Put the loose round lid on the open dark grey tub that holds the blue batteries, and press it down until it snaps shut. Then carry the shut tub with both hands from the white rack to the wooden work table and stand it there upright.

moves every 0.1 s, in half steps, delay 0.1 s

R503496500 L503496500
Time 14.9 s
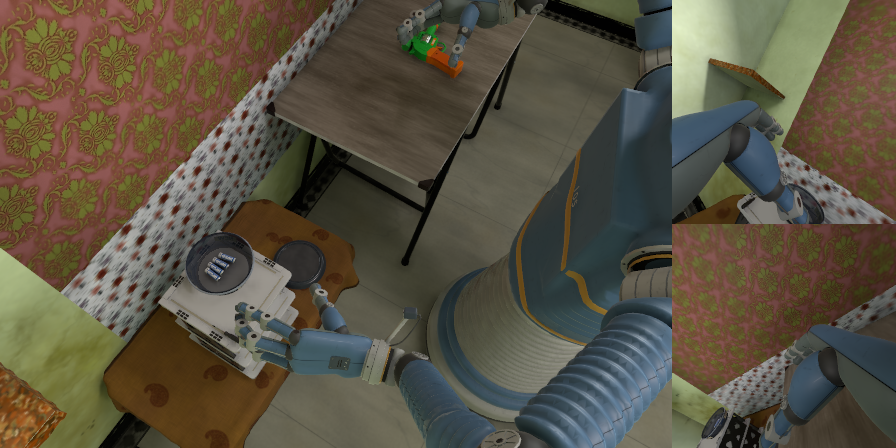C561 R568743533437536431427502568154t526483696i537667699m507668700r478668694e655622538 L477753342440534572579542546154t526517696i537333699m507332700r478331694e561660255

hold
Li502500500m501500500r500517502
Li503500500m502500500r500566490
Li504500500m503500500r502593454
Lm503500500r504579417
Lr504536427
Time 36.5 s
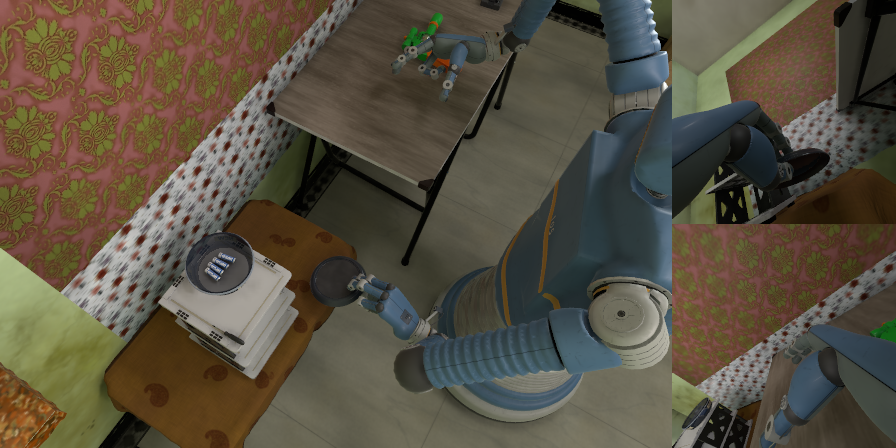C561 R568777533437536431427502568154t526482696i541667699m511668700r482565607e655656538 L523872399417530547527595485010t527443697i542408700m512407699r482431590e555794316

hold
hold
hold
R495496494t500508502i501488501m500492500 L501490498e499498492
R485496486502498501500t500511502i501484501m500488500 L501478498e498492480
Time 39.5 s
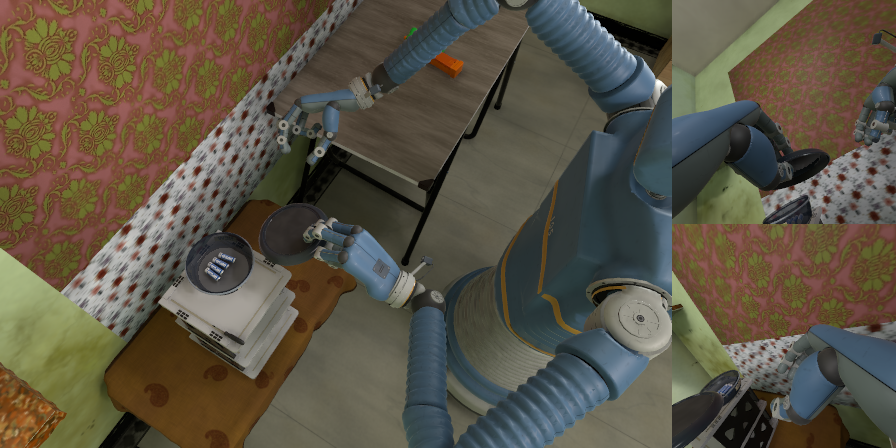C561 R472779458465561429408490537056t527534698i542616700m511616699r482565607e600665486 L486771388417537541534593485009t527443697i542408700m511407700r482431590e556736254

R402494424512494501500 L371508461500496497500
R401492426510494503500 L377510463500496497500
R401494426510494503500 L384508463
R402494427510494503500 L398508469498496499500
R407494430510496503500 L410506473t501486496m499513494
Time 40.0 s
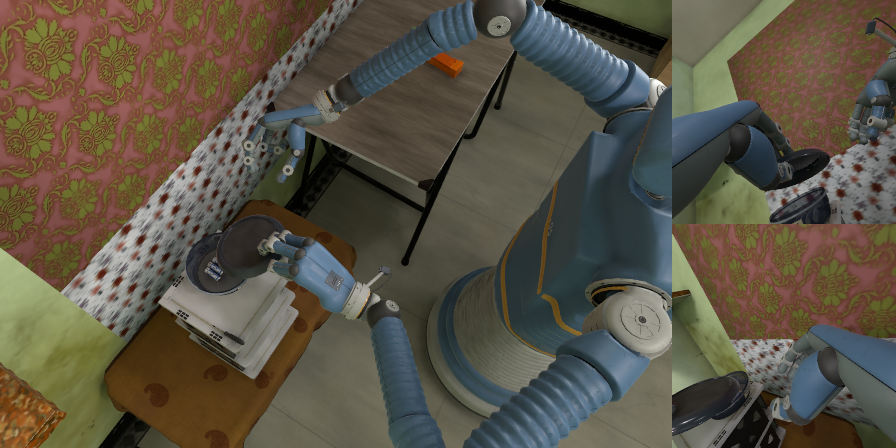C561 R453780444470566431405488530056t527534698i542616700m511616699r482565607e591677477 L463773381417539540536592486009t527443697i542408700m511407700r482431590e557732253

R415492437508496503500 L426504478498496499500
R426492445508498503500 L442504480
R439492455506498505500 L460502487
R450492464505500504500 L473500492500498500500
R465492473505500504500 L487498497
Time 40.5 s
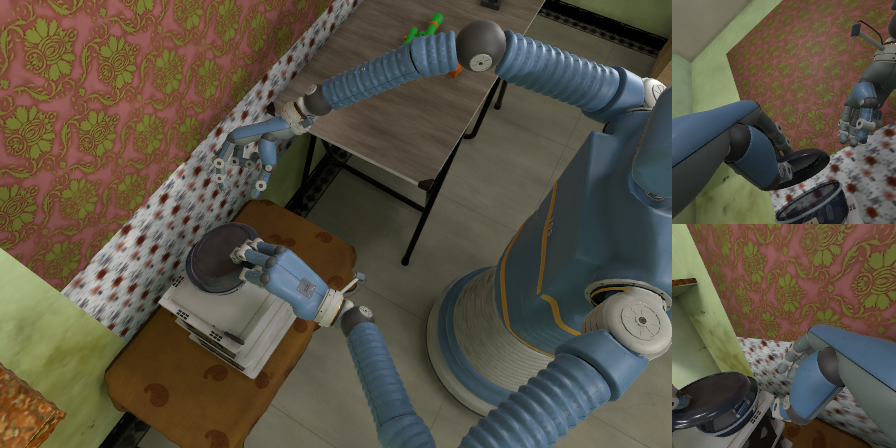C561 R437780431474570433404488525056t527534698i542616700m511616699r482565607e584690467 L450775377417540539537592486009t527443697i542408700m512408700r482431590e555731254

R476494482
hold
R497496498
hold
hold
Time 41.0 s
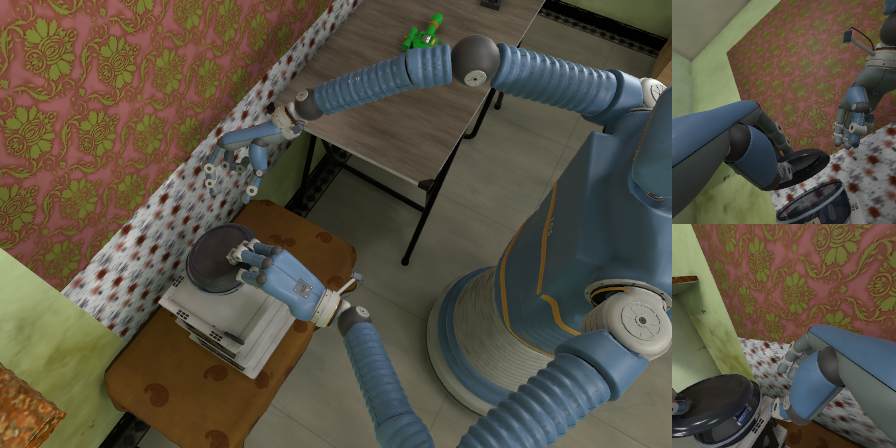C561 R434779429473570434404486525056t527534698i542616700m511616699r482565607e583694464 L449775377417540539537592486009t527443697i542408700m512408700r482431590e555731254

hold
R506496502
hold
hold
L505494504
hold
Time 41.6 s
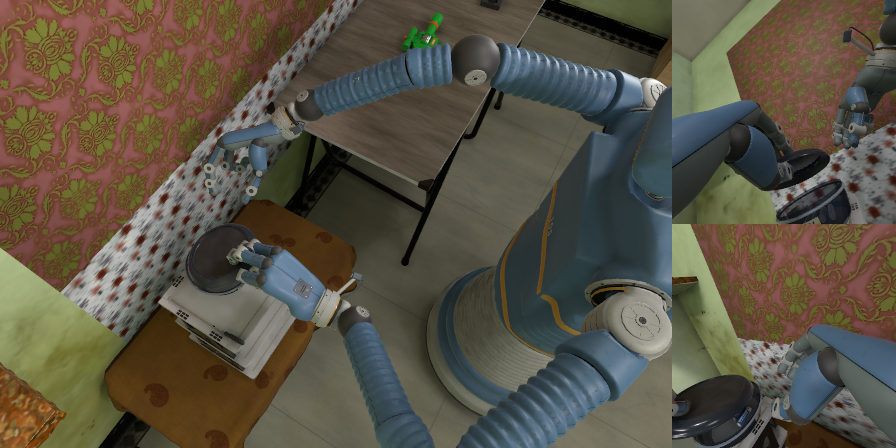C561 R434779429473570434404486525056t527534698i542616700m511616699r482565607e583694464 L449775377417540539537592486009t527443697i542408700m512408700r482431590e555731254

hold
hold
hold
L498498503
L492500504
L483506509
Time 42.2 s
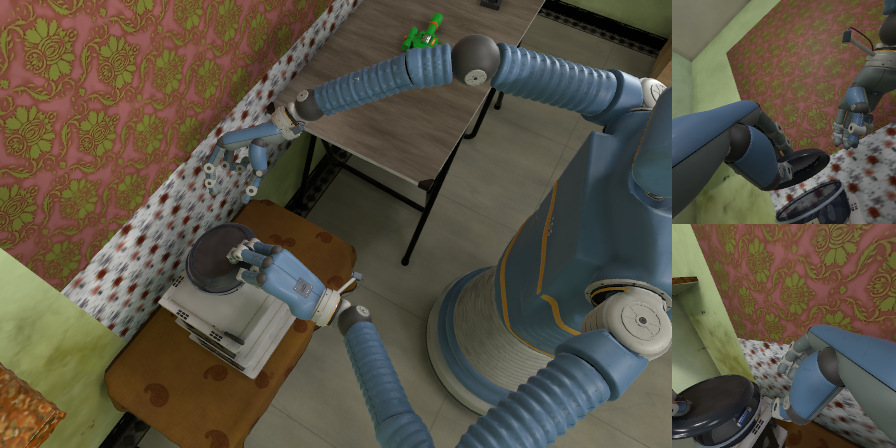C561 R434779429473570434404486525056t527534698i542616700m511616699r482565607e583694464 L449775378417540539537592486009t527443697i542408700m512408700r482431590e555731255

L475512513499498502500
L473520515e477524536
L477524513
R506496502 L488524506
L498520503
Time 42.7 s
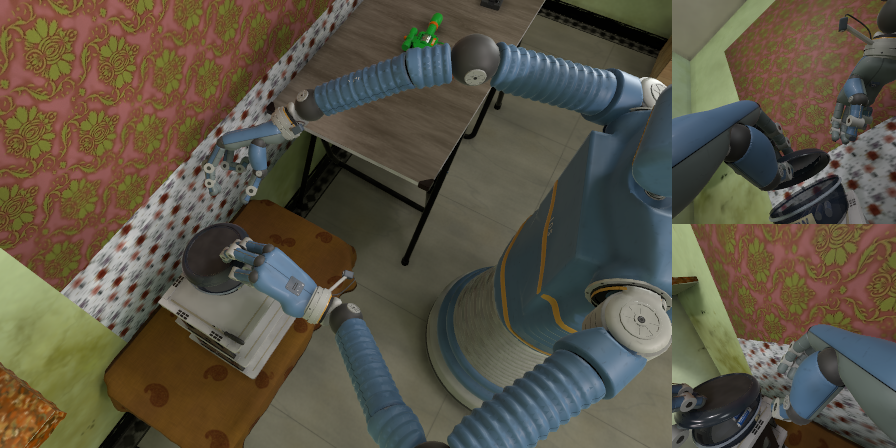C561 R434779429473570434404486525056t527534698i542616700m511616699r482565607e583693464 L443780380416539538537592486009t527443697i542408700m512408700r482431590e552734260

L502516501
L502510501
L502504501
hold
hold
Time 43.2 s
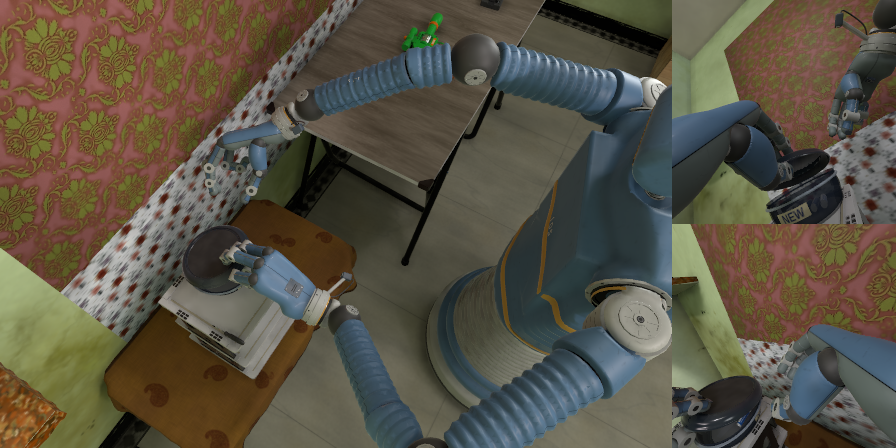C561 R434779429473570434404486525056t527534698i542616700m511616699r482565607e583693464 L443782380416539538537592486009t527443697i542408700m512408700r482431590e551735261

hold
L503502500t501493498i499506498m499507497
L503506500t500501500i500501500m500501500
Lt500501500i500498500m500499500
Lt500502500i500497500m500497500
L507498498t500503500i500496500m500496500
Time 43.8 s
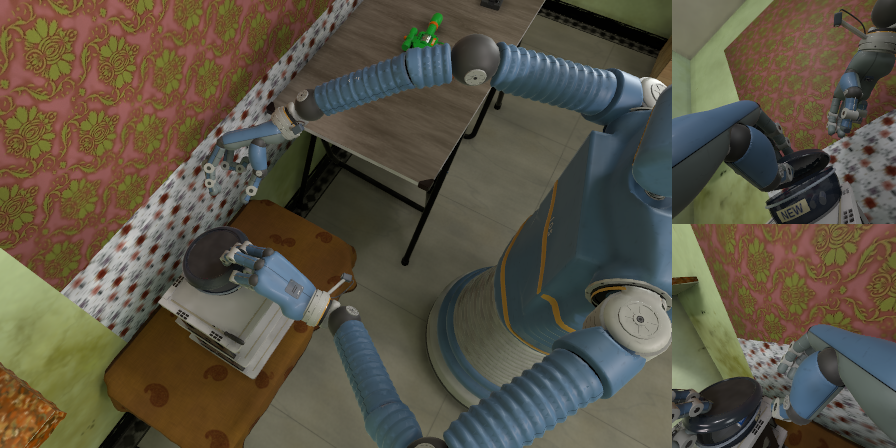C561 R434779429473570434404486525056t527534698i542616700m511616699r482565607e583693464 L443784380416539538537592486014t527446697i542406700m512406700r482431590e551736261

L512498494t500508500i500490500m500490499r500502504
L521498489t500510501i500490500m500490500r500502508
L531498483r500502508
L542504479r500501509
L551510476t500502500r500502508
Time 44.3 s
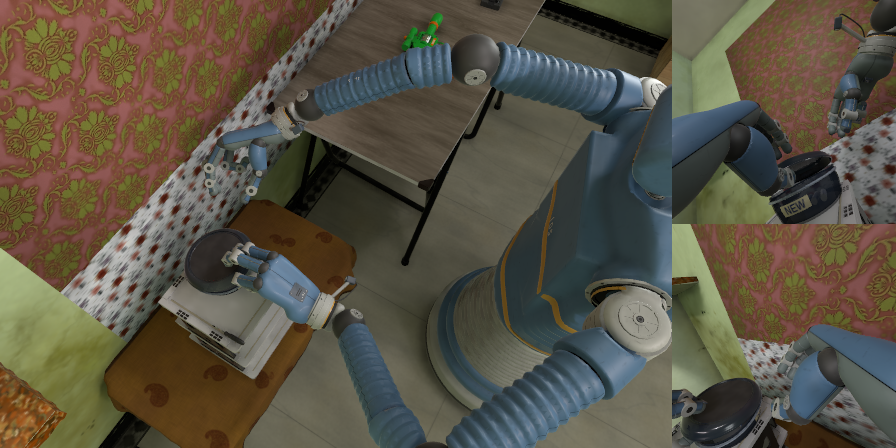C561 R434779429473570434404486525056t527534698i542616700m511616699r482565607e583693464 L448785376416539538537592486035t526457698i542395700m512395700r482434601e553736258

L557514476
L557512476r500501503
L556502480e520508475
L549492480t500498500r500500501e521504473
L538486487e517502478
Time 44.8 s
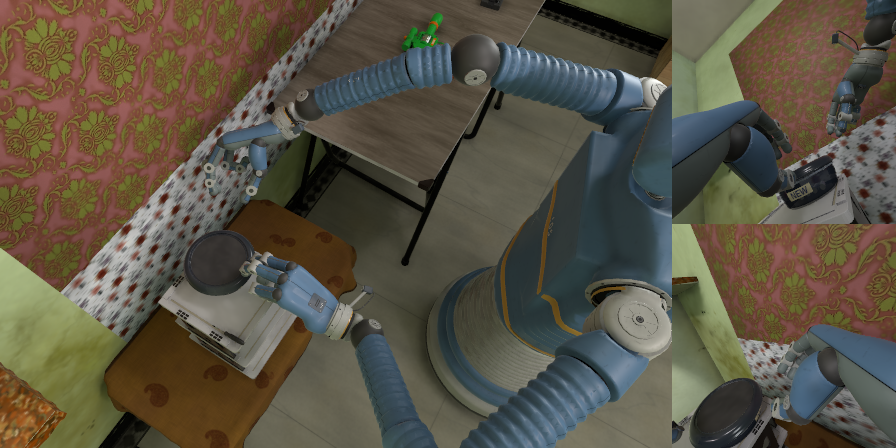C561 R434779429473570434404486525056t527534698i542616700m511616699r482565607e583694464 L460786371416539538537592486035t526456698i542395700m512395700r482436606e558737251

L526486490
L514490498
hold
R506498502
hold
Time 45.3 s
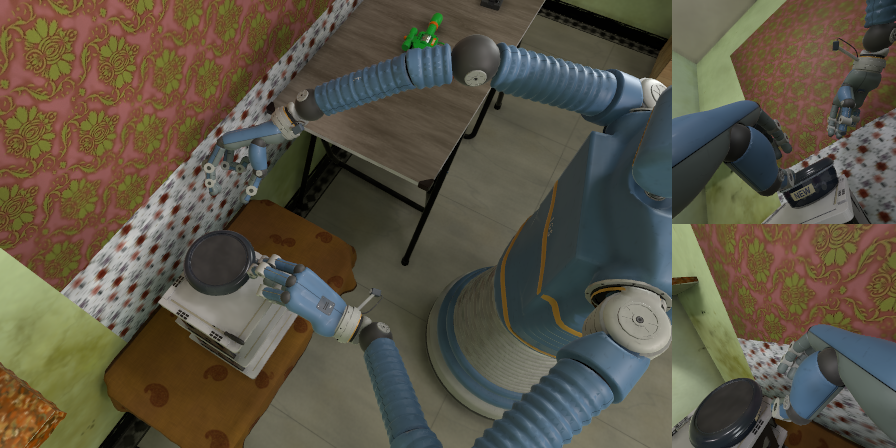C561 R434779429473570434404486525056t527534698i542616700m511616699r482565607e583694464 L462785371416539538537592486034t526455698i542395700m512395700r482436606e560736249

L504496501
hold
hold
R505496494
R503496480
R500496457e492528484
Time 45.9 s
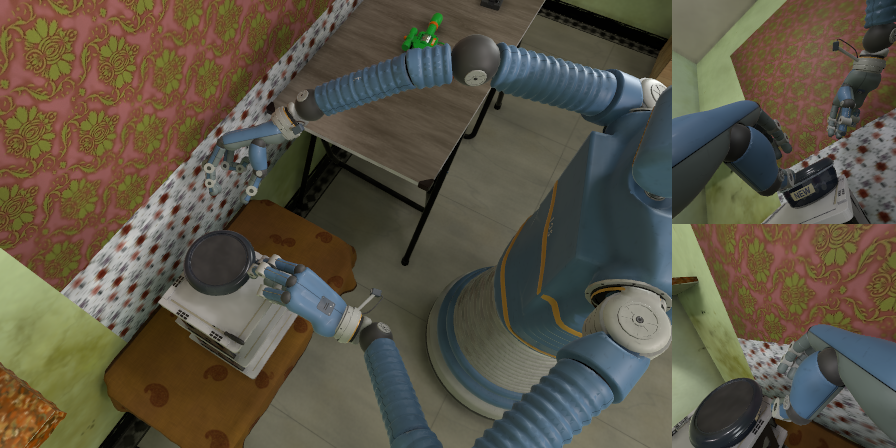C561 R434779429473570434404486525056t527534698i542616700m511616699r482565607e583694463 L462785370416539538537592486034t526455698i542395700m512395700r482436606e560736249

R499496436e491530475
R496494411e490534467
R495494392e490538451
R494494377e489544443
R496494375e490548434
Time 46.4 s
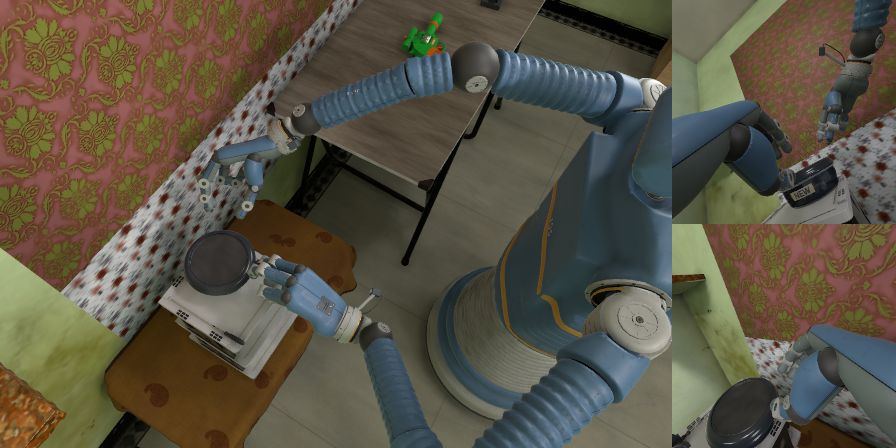C561 R432779409473571434404487525056t527534698i542616700m511616699r482565607e582696456 L462785370416539538537592486034t526455698i542395700m512395700r482436606e560736249

R495494385e490554431
R496496398e493558444
R498510418e489566466
R501524440e486572482
R502532468e488570496
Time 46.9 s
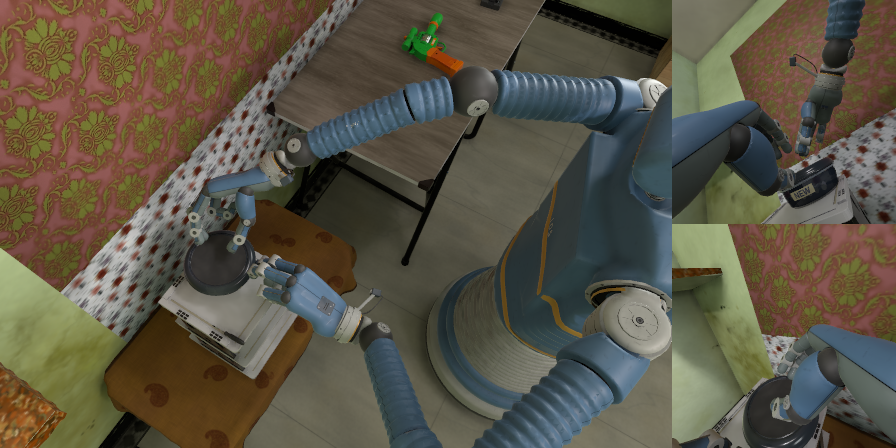C561 R430780389473571435404487525056t527534698i542616700m511616699r482565607e581704447 L462785370416539538537592486034t526455698i542395700m512395700r482436606e560736249

R505534491e490562500
R506528502
R508524506
R508520506
R509520505
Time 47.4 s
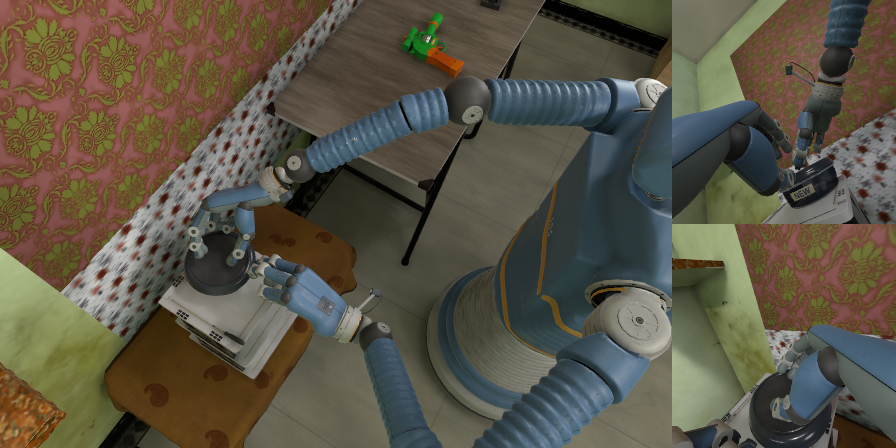C561 R429786386473570434404486525056t528535698i542616700m511616699r482565607e580710448 L462785371416539538537592486034t526455698i542395700m512395700r482436606e560736249

R510522503
R509526502t496499500
hold
R510526500t494498500
Rt493498501m498500501
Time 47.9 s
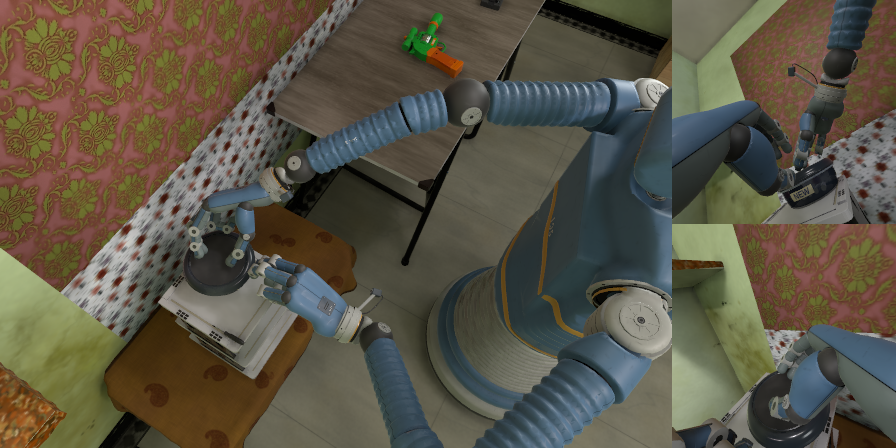C561 R429787386472570434404486525055t530535698i542616700m512616699r482565607e580711449 L462785370416539538537592486034t526455698i542395700m512395700r482436606e560736249

Rt492498501
Rt491497501
Rt491497500
Rt490497500
R511530499t489497500
R511532499
R511534499t488496499
hold
R511534499t487496499
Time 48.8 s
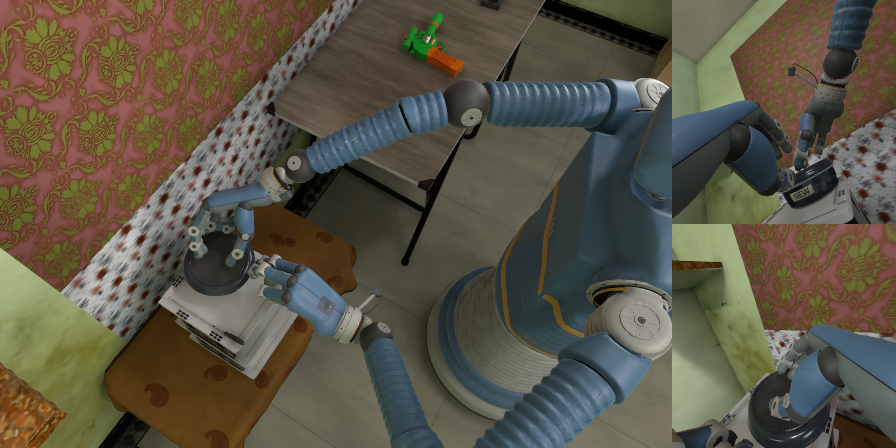C561 R429787387472569433404486525055t529535698i542616700m511616699r482565607e579712448 L462785370416539538537592486034t526455698i542395700m512395700r482436606e560736249

hold
Rt486496499
hold
Rt485496499
hold
R513526500t494500500i500499500m499500500r500500499
R513514500t497504500i500498500m500498500r500500496
R513492500t498505500i500497500r500500495
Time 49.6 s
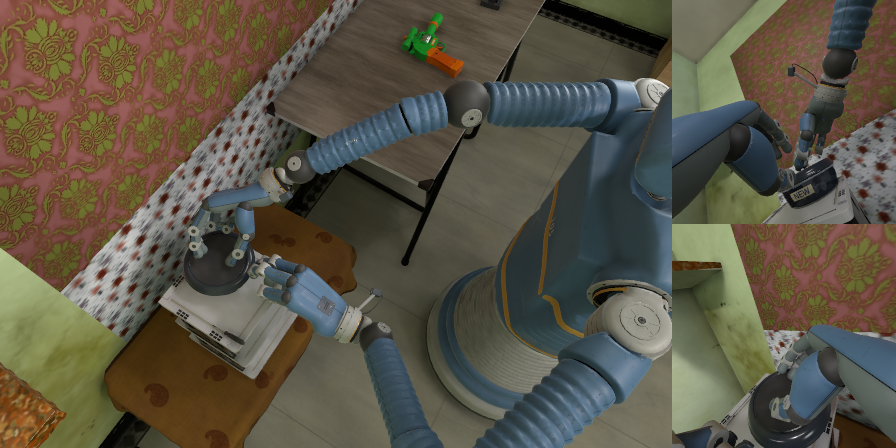C561 R429787386472569433404486526055t529535698i542615700m511616699r482565606e580711448 L462785370416539538537592486034t526455698i542395700m512395700r482436606e560736249

R510470500m500497500r500500495
R510456500r500500495
R509448502t499496500i500503500m500502500r500500505e505488491
R511462506i500503500e501500493
R511482506500500500500e499514492
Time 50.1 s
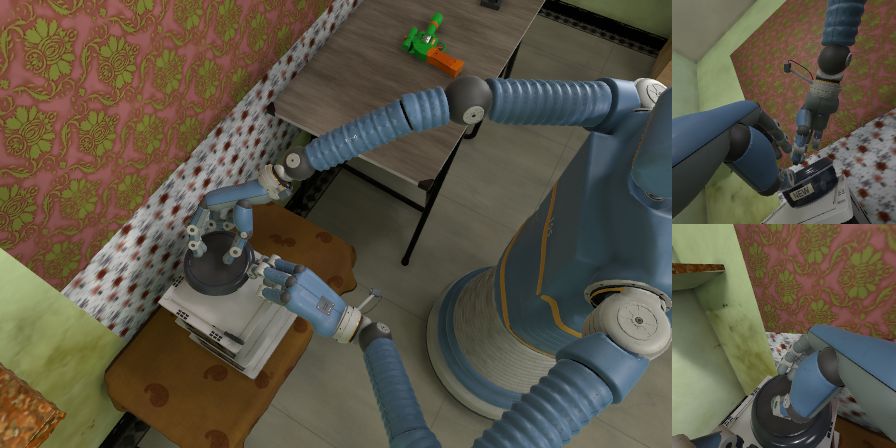C561 R429780386472570434404486525054t527535698i542615700m511615699r482564605e581705447 L462785370416539538537592486034t526455698i542395700m512395700r482436606e560736249

hold
hold
hold
hold
L498502503
L491510505
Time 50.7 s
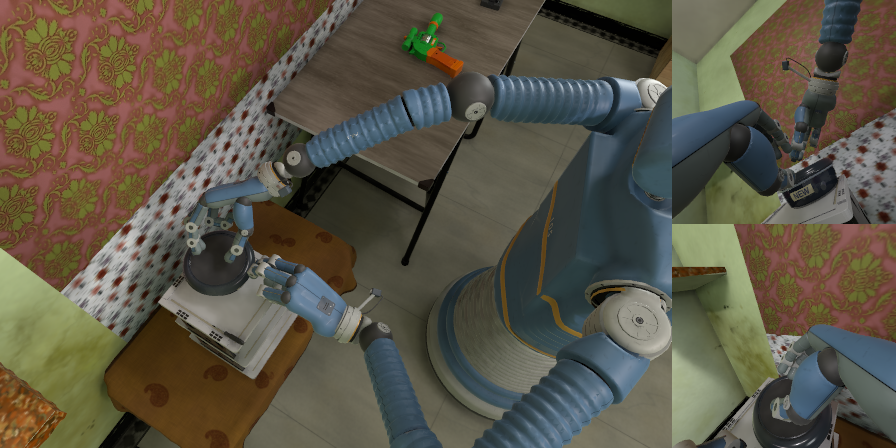C561 R429780386473570434404486525056t527534698i542616700m511616699r482565607e581705447 L462785370416539538537592486034t526455698i542395700m512395700r482436606e560736249

L480526510
R509498505 L470536512
L465538516
L463532515
L468520515
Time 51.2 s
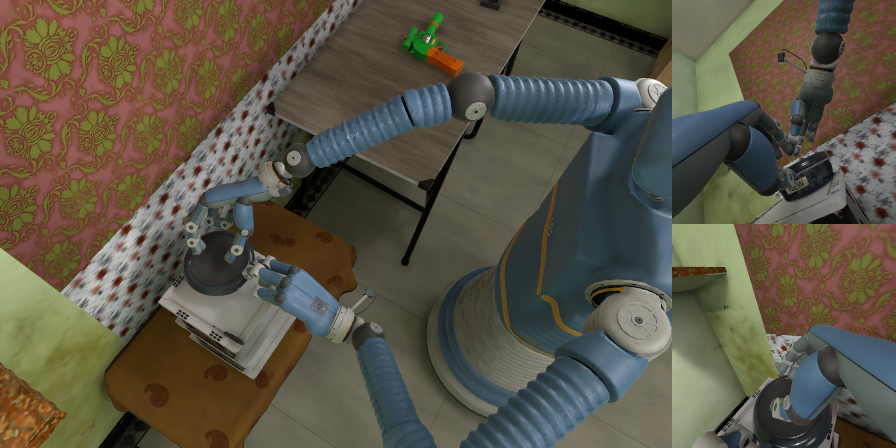C561 R429780386473570434404486525056t527534698i542616700m511616699r482565607e581705447 L455792373416539538537592486034t526455698i542395700m512395700r482436606e555739255

L475508513
L483500512
L488496509
L494492505
L498490503
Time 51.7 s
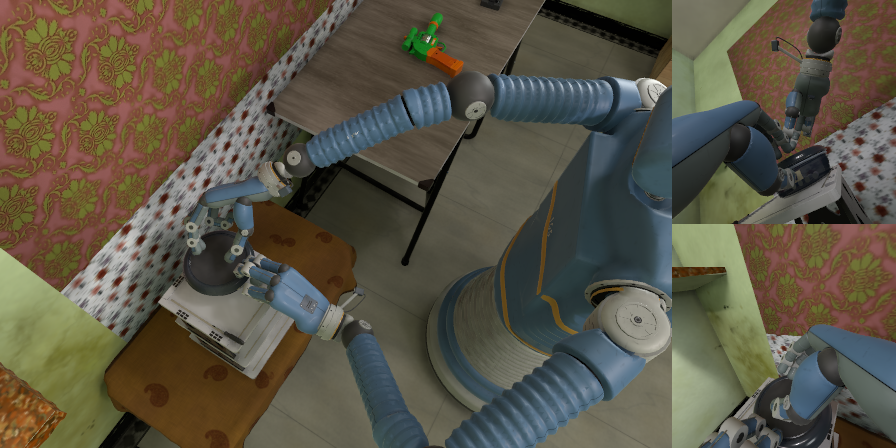C561 R429780386473570434404486525056t527534698i542616700m511616699r482565607e581704448 L451794375416539538537592486034t526455698i542395700m512395700r482436606e553740258

L502486501
L503486500
L503486500
L502488501
L503490502
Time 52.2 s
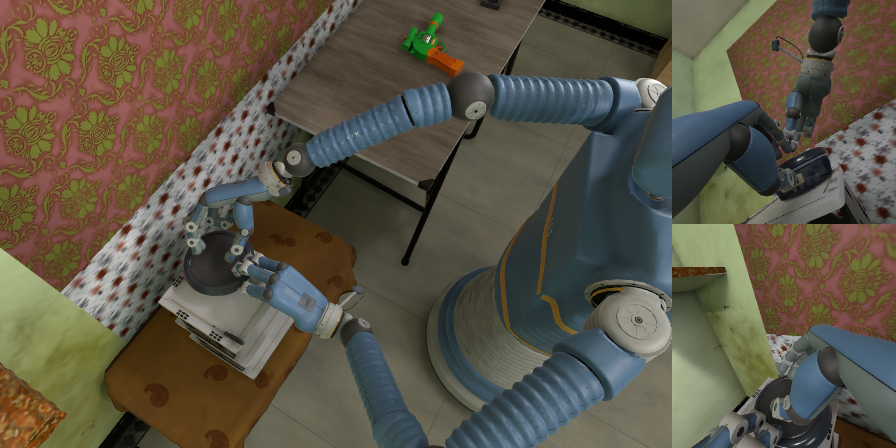C561 R429780386473570434404486525056t527534698i542616700m511616699r482565607e581704448 L451792375416540538537592486034t526455698i542395700m512395700r482436606e553739258

hold
hold
hold
L502492501
L502488501
L502486501
